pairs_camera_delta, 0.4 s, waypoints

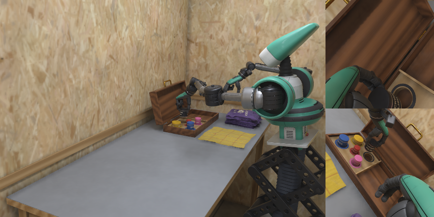R 449 -85 2197, -3 96 27, -100 -5 8, 50, tips 15 14 125, 24 79 126, 6 79 125, -10 40 66, -22 39 59. L 134 10 2153, -2 97 26, 68 20 -70, 43, tips 15 -16 125, 24 -74 126, 6 -74 125, -10 -43 56, -22 -41 51. Base. Camera 690, 2 -96 -26

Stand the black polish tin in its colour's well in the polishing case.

R: position x=+0 y=+0 z=+0 grip=-1 thumb thumb_x=+0 thumb_y=+0 thumb_z=+0 index index_x=+0 index_y=+0 index_z=+0 middle middle_x=+0 middle_y=+0 middle_z=+0 ring ring_x=+0 ring_y=+0 ring_z=+0 little little_x=+1 little_y=+0 little_z=+0 | L: position x=-3 y=+22 z=+33 rotation rx=+0.4 ry=+0.2 rz=+0.3 grip=-15 thumb thumb_x=+0 thumb_y=-14 thumb_z=-2 index index_x=-1 index_y=+7 index_z=-1 middle middle_x=+0 middle_y=+7 middle_z=-2 ring ring_x=+0 ring_y=+0 ring_z=+0 little little_x=+1 little_y=+1 little_z=+1 | base forward=+0 left=+0 turn_left=+0.0
